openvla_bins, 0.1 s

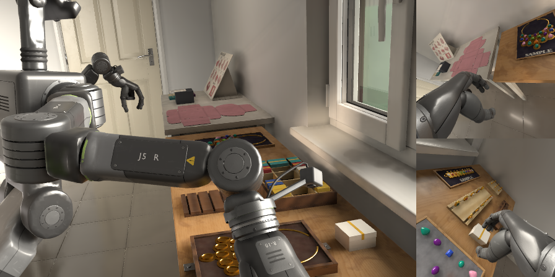R 103 249 468, 9 96 28, 33 24 -91, 46, tips 15 16 124, 24 78 126, 7 77 125, -10 40 66, -21 39 59. L -312 -129 1606, 8 96 28, -72 25 -65, 47, tips 15 -16 125, 24 -78 125, 6 -78 126, -10 -40 66, -22 -39 59. Base. Camera 466, -8 -96 -28

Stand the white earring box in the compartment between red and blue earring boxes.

128 134 123 129 131 130 122 128 128 128 128 128 128 128 128 128 128 128 128 128 128 128 128 128 128 128 128 128 126 128 128 128 128 128 128 128 128 128 128 128 128 128 128 128 128 128 128
